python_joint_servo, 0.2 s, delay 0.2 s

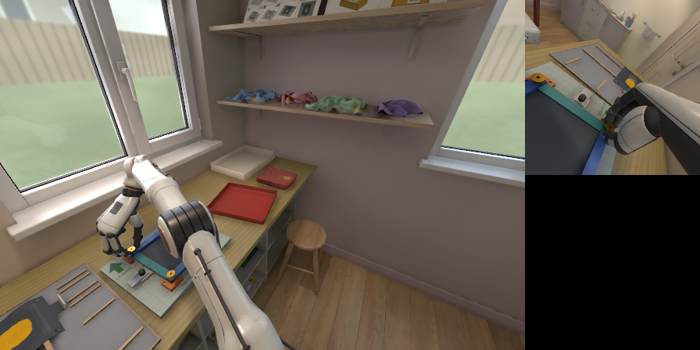R joints 2 51 46 -7 121 -154, 706 98 865, 0 0 -100, -37 93 0, 16, tips 21 47 176, 34 84 177, 9 84 177, -14 60 80, -31 59 73. Torso joints 359. Base. Camera 10 95 1452, 64 -59 -49, -68 -73 0
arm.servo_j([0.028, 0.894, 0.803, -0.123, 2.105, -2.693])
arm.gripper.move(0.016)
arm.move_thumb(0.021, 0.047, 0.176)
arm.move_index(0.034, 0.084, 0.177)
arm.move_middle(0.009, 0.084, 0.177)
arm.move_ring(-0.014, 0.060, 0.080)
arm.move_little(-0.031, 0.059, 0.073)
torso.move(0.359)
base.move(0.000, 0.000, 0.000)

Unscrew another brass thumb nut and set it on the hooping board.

arm.servo_j([0.028, 0.895, 0.801, -0.125, 2.107, -2.691])
arm.gripper.move(0.021)
arm.move_thumb(0.021, 0.044, 0.176)
arm.move_index(0.034, 0.087, 0.178)
arm.move_middle(0.009, 0.086, 0.178)
arm.move_ring(-0.014, 0.060, 0.079)
arm.move_little(-0.030, 0.059, 0.073)
